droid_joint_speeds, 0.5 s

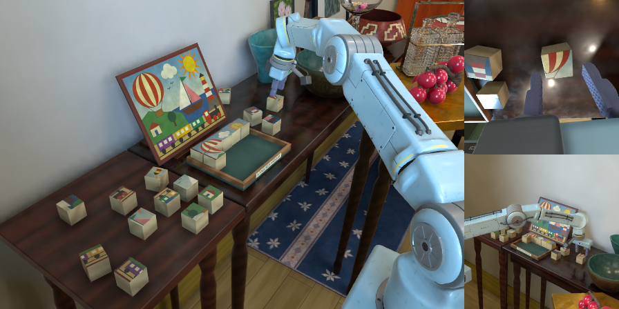R joints 42 68 5 36 -21 83 -71, 633 -464 68, 17 3 -98, 9 -100 -1, 49. Torso joints 540. Base. Camera 104 513 595, 47 -68 -57, -82 -58 1

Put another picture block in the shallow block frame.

[-0.01, 0.04, 0.00, 0.01, 0.02, -0.07, 0.04, 0.33, 0.000, 0.000, 0.000, 0.000]
